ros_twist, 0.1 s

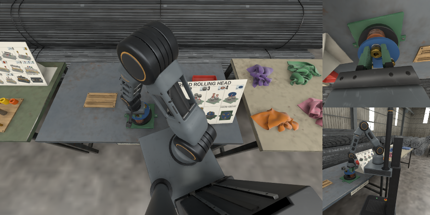R 336 168 119, 0 0 -100, 35 94 0, 26. Base. Head -20 63. Camera 0 145 800, 43 -16 -89, -34 -94 0

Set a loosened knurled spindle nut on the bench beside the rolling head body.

twist: {linear: {x: 0.001, y: 0.001, z: 0.018}, angular: {x: 0.00, y: 0.00, z: 2.07}}
gripper: {position: 0.000}
cmd_vel: {linear: {x: 0.000, y: 0.000}, angular: {z: 0.00}}
head: {pan: 0.00, tilt: 0.00}
